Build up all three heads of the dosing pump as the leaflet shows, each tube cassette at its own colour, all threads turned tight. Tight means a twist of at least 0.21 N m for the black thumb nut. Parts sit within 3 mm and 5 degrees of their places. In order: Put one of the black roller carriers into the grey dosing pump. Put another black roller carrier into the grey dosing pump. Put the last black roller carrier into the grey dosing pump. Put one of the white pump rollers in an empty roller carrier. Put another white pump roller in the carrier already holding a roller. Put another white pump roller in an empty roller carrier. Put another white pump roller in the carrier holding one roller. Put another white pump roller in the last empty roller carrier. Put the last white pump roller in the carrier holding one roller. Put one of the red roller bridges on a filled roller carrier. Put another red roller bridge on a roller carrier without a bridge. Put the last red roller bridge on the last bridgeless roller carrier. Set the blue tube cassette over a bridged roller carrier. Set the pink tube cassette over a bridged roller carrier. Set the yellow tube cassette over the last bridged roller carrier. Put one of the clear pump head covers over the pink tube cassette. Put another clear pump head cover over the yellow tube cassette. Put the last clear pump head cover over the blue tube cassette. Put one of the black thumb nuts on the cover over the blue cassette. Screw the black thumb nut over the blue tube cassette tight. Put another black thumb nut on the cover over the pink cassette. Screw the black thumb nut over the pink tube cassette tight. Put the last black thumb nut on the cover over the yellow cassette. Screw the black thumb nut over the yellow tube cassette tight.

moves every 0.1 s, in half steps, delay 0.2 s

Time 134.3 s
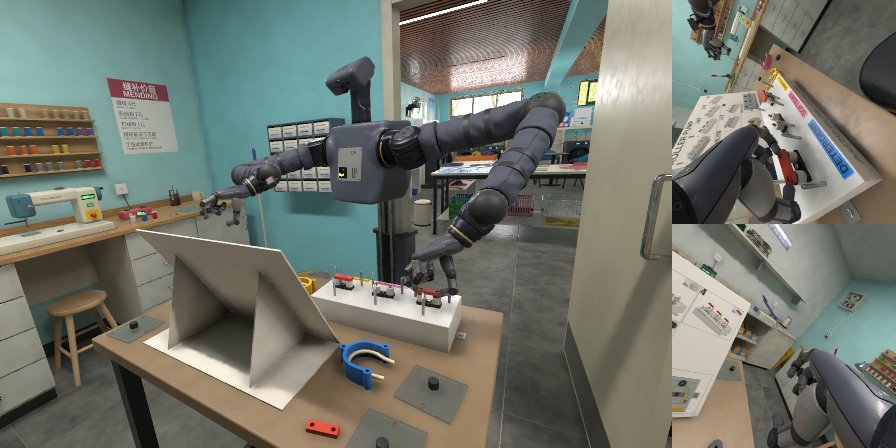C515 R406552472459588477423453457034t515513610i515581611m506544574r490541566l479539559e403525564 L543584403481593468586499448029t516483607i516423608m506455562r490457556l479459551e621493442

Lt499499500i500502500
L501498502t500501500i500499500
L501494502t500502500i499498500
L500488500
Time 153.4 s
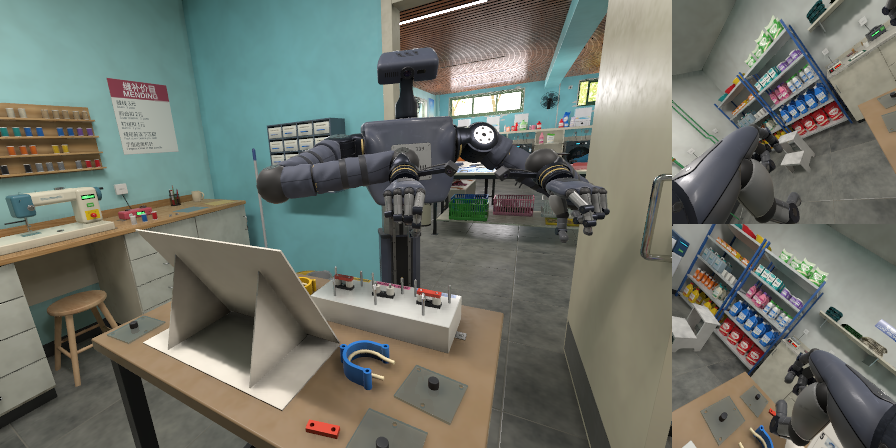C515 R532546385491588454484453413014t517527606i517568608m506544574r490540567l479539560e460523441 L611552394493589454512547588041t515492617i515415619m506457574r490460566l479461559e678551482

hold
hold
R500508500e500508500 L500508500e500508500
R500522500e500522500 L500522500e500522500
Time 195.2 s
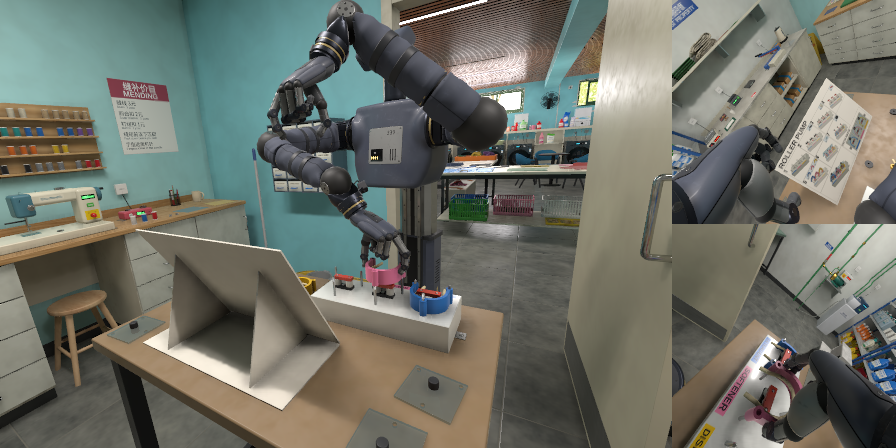C515 R521572419500600500586500449076t515502625i523594626m506593625r490543556l478541551e451500488 L483496404500600500588500548041t515492617i515415619m506457574r490460566l479461559e565497399

hold
R500502500
R500506500
R500508500
R500510500
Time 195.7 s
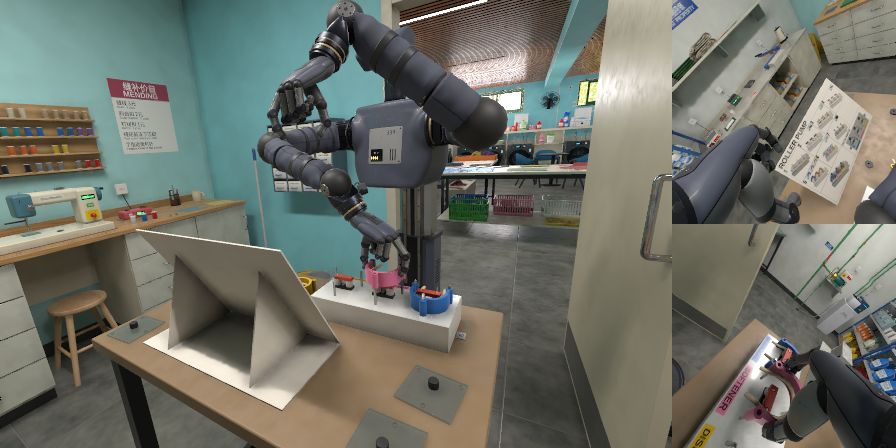C515 R521573419500600500586500449077t515502625i523594626m506593625r490543556l478541551e452501488 L483496404500600500588500548041t515492617i515415619m506457574r490460566l479461559e565497399

R500510500
R500506500
hold
hold
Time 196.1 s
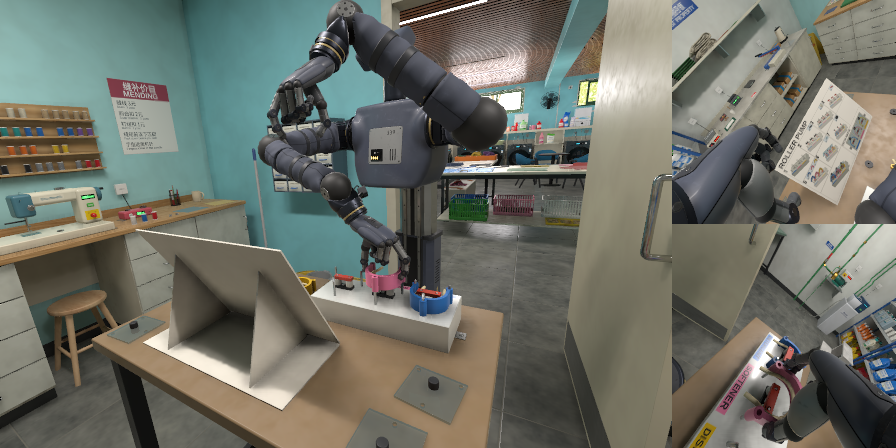C515 R521575419500600500586500449076t515502625i523594626m506593625r490543556l478541551e452502487 L483496404500600500588500548041t515492617i515415619m506457574r490460566l479461559e565497399

R500500500
hold
R500502500
R501508502
R500514500
R500516500
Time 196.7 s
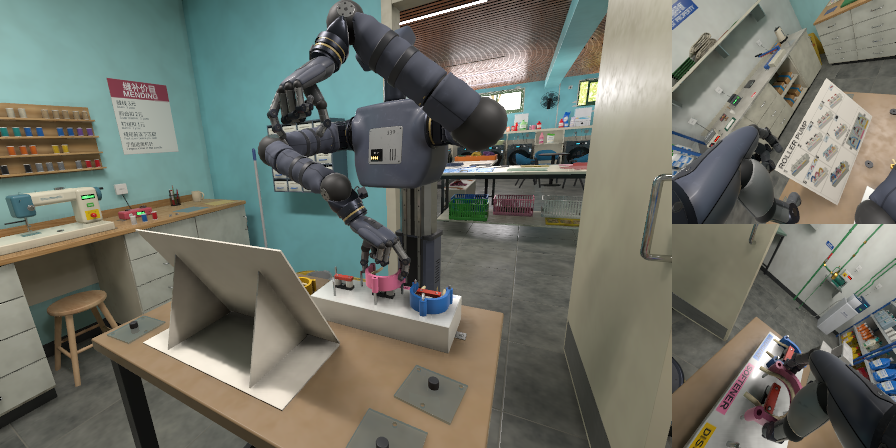C515 R521576419500600500586500449077t515502625i523594626m506593625r490543556l478541551e452503487 L483496404500600500588500548041t515492617i515415619m506457574r490460566l479461559e565497399

R502514499
R500508500
R498504501
R500502500
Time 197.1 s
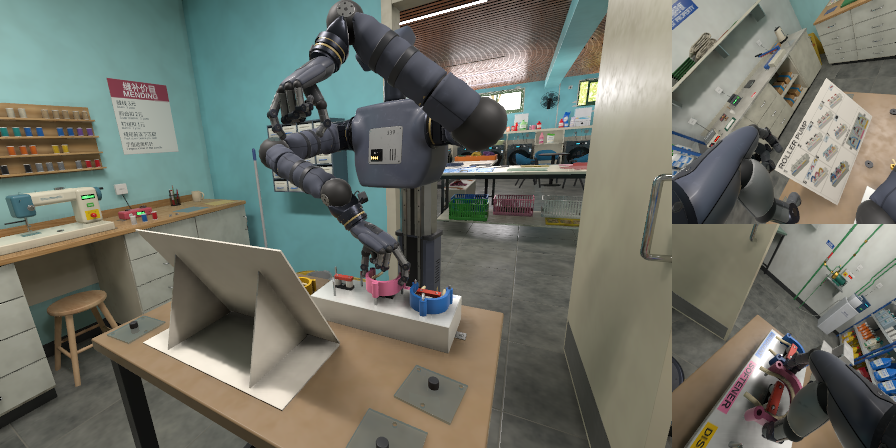C515 R521579419500600500586500449076t515502625i523594626m506593625r490543556l478541551e453505487 L483496404500600500588500548041t515492617i515415619m506457574r490460566l479461559e565497399

R503502501
R501504502
hold
R500502500
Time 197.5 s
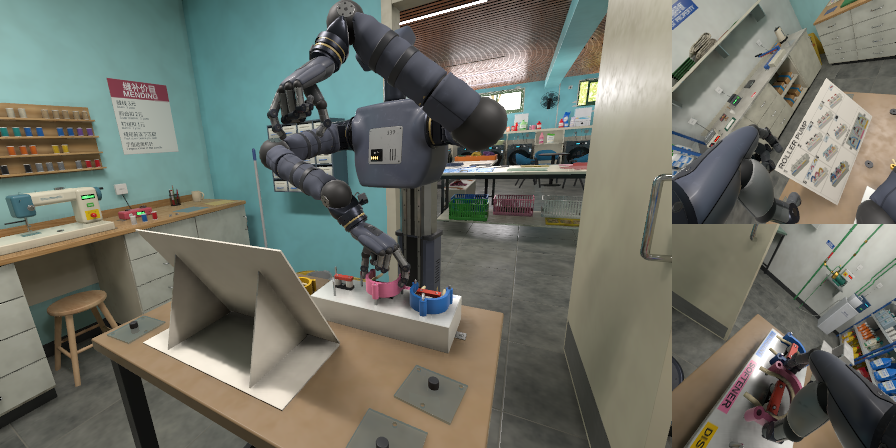C515 R521579419500600500586500449077t515502625i523594626m506593625r490543556l478541551e453506487 L483496404500600500588500548041t515492617i515415619m506457574r490460566l479461559e565497399

R502502499
R502504499
R500506500
hold
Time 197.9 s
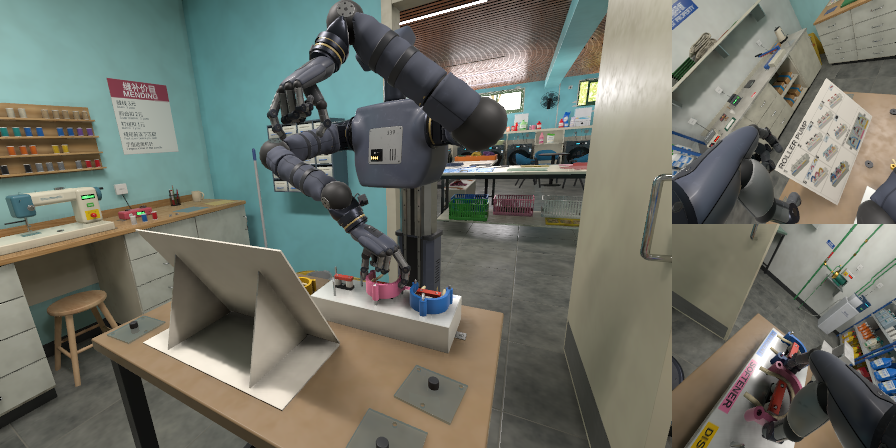C515 R521580419500600500586500449077t515502625i523594626m506593625r490543556l478541551e453506487 L483496404500600500588500548041t515492617i515415619m506457574r490460566l479461559e565497399

Rt502517500i500494500m499491500
hold
hold
R500502500
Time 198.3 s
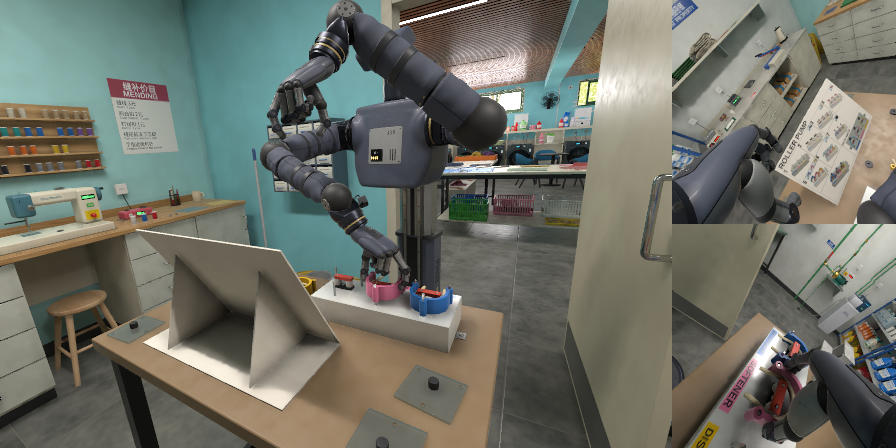C515 R521581419500600500586500449076t516502625i523594626m506593625r490543556l478541551e453507487 L483496404500600500588500548041t515492617i515415619m506457574r490460566l479461559e565497399

R500504500
R503506501
R503506501
R501508502
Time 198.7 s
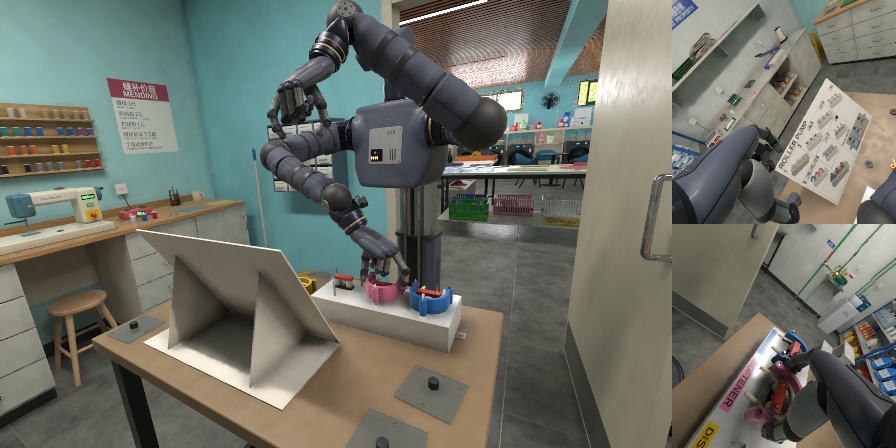C515 R521581419500600500586500449076t516502625i524594626m506593625r490543556l478541551e453507487 L483496404500600500588500548041t515492617i515415619m506457574r490460566l479461559e565497399

R498508501
R500506500
R503504501
Rt500517500i500493501
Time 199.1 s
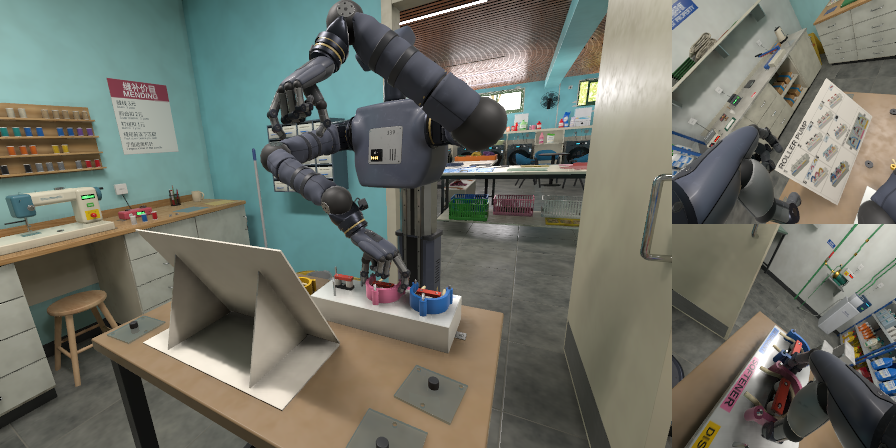C515 R521583419500600500586500449076t516502625i523594626m506593625r490543556l478541551e453508488 L483496404500600500588500548041t515492617i515415619m506457574r490460566l479461559e565497399

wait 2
R500502500t500513501i500495501m500494500
R500502500t500504500i500499500m500498500
Rt500499500i500501500m500501500
Rt500498500i500502500m500502500
Rt500497500i500504500m500503500
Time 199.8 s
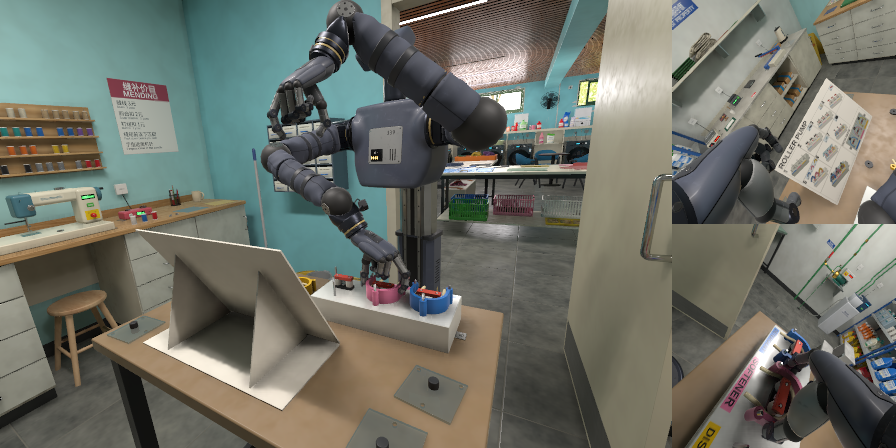C515 R521583419500600500586500449079t515500624i523595626m505594625r490543556l478541551e453509488 L483496404500600500588500548041t515492617i515415619m506457574r490460566l479461559e565497399

Rm500503500
Rt500497500i500501500m500503500r500499501l500500501
Rr500498504
Rm501502500r500499503l501498505
R500496500r500498506l500499503
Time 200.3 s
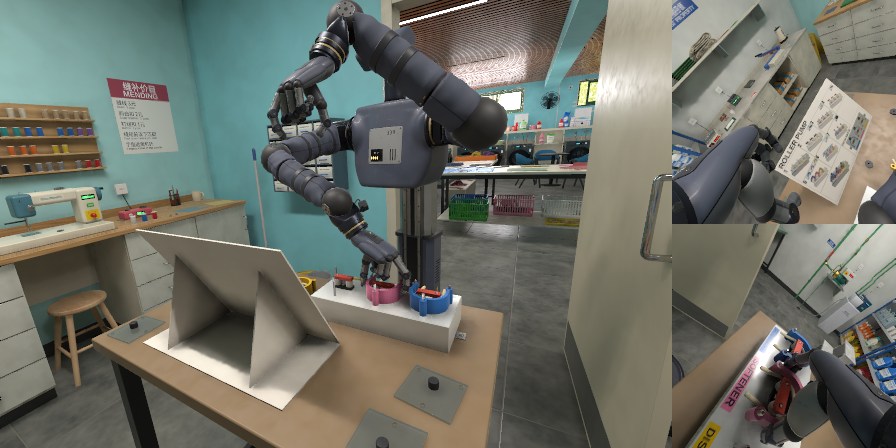C515 R521584419500600500586500449087t515496624i524598626m506597625r490542557l478541552e453509487 L483496404500600500588500548041t515492617i515415619m506457574r490460566l479461559e565497399

R500492500t500497500i500503500m501503500r500499505l501497504e499486498
R498480501500502500500r500500504l501498503
R496466505500504500500m500502500r500500502l501499503
R480454513500512500500r500500502
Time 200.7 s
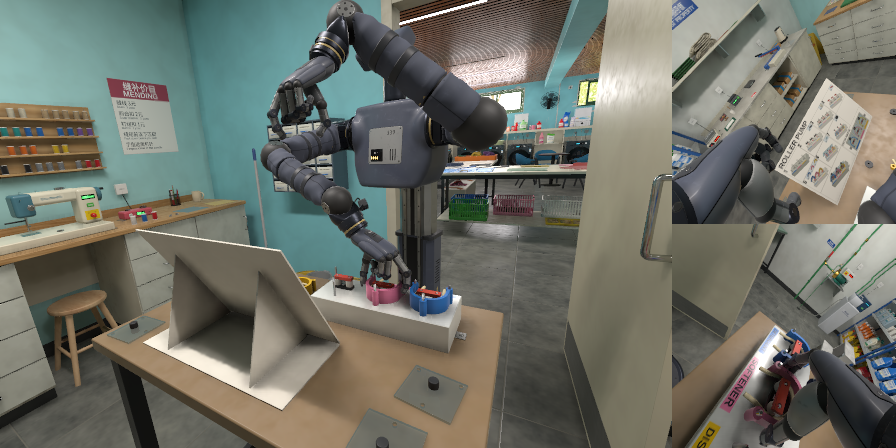C515 R521581419500600500585500448093t515493624i524601626m507600625r490541564l479538557e453506487 L483496404500600500588500548041t515492617i515415619m506457574r490460566l479461559e565497399

R462450526500520500500
R439460542500526500500r500500502l500501501e445436546
R422476554500528500500e441438559
R412492560500530500500
